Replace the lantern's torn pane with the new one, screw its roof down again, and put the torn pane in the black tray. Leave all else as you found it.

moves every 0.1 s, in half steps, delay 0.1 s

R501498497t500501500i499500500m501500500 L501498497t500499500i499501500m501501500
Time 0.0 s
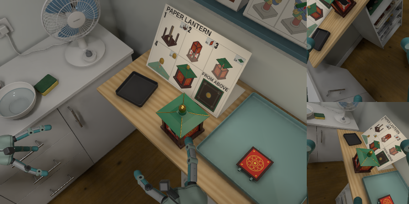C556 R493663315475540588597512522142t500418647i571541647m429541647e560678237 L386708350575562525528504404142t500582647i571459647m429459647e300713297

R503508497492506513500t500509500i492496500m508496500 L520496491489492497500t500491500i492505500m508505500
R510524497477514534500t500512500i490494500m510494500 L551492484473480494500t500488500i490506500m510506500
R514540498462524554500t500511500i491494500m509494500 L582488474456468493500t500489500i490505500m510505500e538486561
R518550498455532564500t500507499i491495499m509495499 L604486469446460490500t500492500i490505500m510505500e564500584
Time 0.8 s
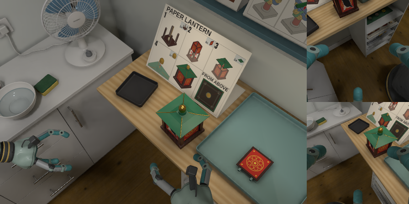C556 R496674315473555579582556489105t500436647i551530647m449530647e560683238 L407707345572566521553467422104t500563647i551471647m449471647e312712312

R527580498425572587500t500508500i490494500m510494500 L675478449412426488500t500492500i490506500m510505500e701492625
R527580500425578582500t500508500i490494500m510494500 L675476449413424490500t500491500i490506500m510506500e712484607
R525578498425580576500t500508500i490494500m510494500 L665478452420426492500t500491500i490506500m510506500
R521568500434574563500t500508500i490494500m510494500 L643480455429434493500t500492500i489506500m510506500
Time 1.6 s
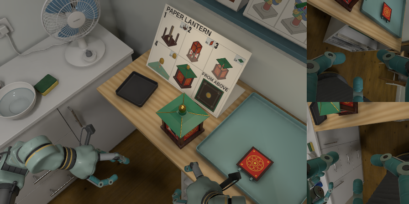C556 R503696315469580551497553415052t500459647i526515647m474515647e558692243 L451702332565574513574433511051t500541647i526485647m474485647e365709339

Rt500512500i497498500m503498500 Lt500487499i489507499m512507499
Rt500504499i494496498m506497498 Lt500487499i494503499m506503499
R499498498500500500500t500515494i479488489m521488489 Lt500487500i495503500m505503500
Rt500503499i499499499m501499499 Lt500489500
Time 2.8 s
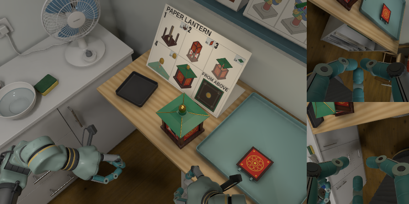C556 R503697314469581550493551414033t500475646i521512646m479512647e558692244 L452701331566574513573433514008t500514646i510494645m490495645e368708339

B502500501
B507498503
B517496506
B527493510
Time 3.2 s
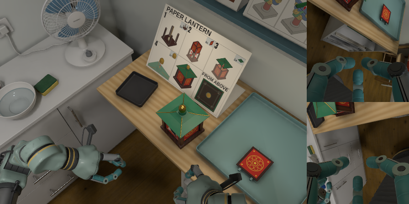C556 R503696315469581550494551414033t500475647i521512646m479512647e558692245 L452701332566574514573433515013t500515646i512493646m488493647e368708340

L504502505 B536491513
B543489516
B550487519
B554486521
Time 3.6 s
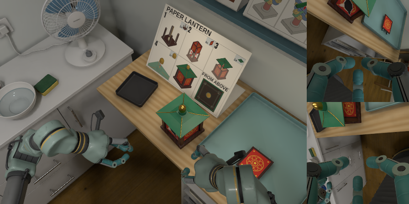C556 R509697331467581549497551414033t500475647i521512646m479512647e565692260 L458702346565574516572433517013t500515646i513493646m488493647e372708348

B556486521
B557486521
B556487521
B553487520
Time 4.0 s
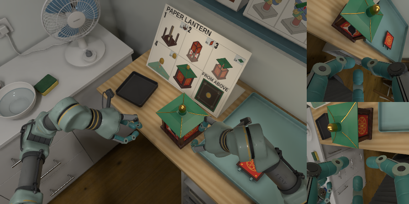C556 R517697354465581547502551414033t500475647i521512646m479512647e577692286 L464702366564574520571433522013t500515646i513493646m488493647e379708363

B547488518
B541490515
B533492512
B524494509
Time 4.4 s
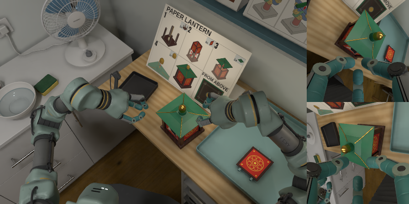C556 R522697374462581545506551414033t500475647i521512646m479512647e585692310 L468702383563574523570433525013t500515646i513493646m488493647e383708377

B514496506
hold
hold
hold
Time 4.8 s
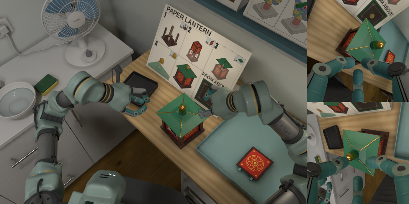C556 R523697379462581545507551414033t500475647i521512646m479512647e588692318 L469702388563574524570433526013t500515646i513493646m488493647e385708382

hold
hold
hold
hold
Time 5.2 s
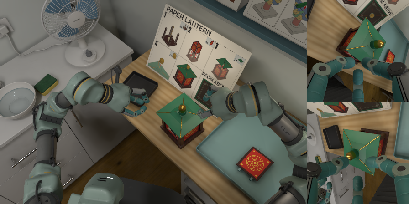C556 R522697379462581545507551414033t500475647i521512646m479512647e587692318 L469702388563574524570433526013t500515646i513493646m488493647e385708381

hold
hold
hold
hold
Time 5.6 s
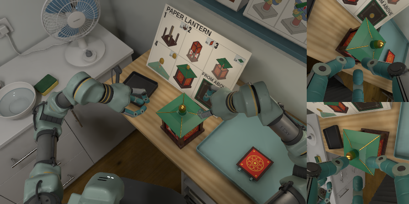C556 R522697379462581545507551414033t500475647i521512646m479512647e588692318 L469701387563574524569433526013t500515646i513493646m488493647e385708382

R490500503485524508500 L515516504503506490500
R483504507468550517500 L529534508507512479500
R469506513449582526500 L544552514509518466500
R464508517438604529500 L549560517511520462500
R458510520433618528500 L545554516511518464500
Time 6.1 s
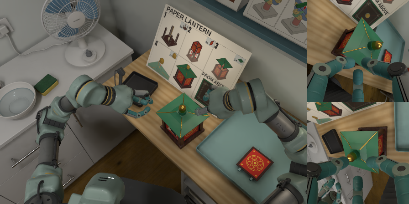C556 R521697380465584542487540409033t500475647i521512646m479512647e585691322 L473705388570568522565427521013t500515646i513493646m488493647e385717380

R458510520433626526500 L536544511510514470500
R458510520438632521500 L521526505
R458510520442636519500e434460558 L510512501
R458512520445638514500e436452550
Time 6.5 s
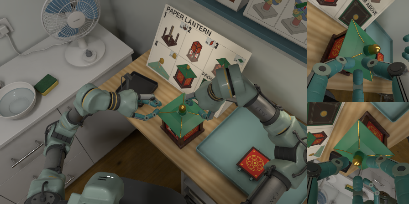C556 R515700383475592529429503430033t500475647i521512646m478512647e576686332 L479713391582554518553416512013t500515646i513493646m488493647e387734373

R460512520449638509500e438448543
R460512520454640503500e435444540
R460512520457640498500e431446538
R462510518465636493500e430446534
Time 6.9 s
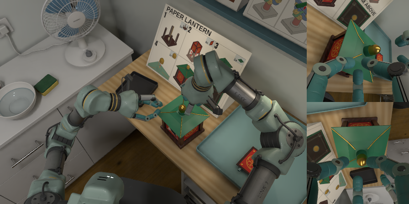C556 R509702386486598516401486497033t500475647i521512646m478512647e566679339 L480713391583553519552415511013t500515646i513493646m488493647e387736372

R464510517471628492500e428458535
R472508514478606491500
R477506509485582492500
R487502506491550493500
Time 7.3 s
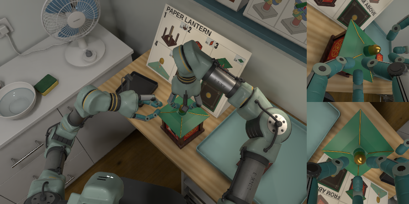C556 R504704389497600504423495563033t500475647i521512646m478512647e555671345 L480714391583553519552415512013t500515646i513493646m488493647e387736372

hold
hold
hold
hold
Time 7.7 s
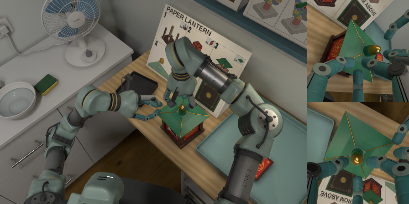C556 R502705390500600500439500579033t500475647i521512646m478512647e551670346 L480713391583553518552415512013t500515646i513493646m488493647e387736372

hold
hold
L502498498
L504498497
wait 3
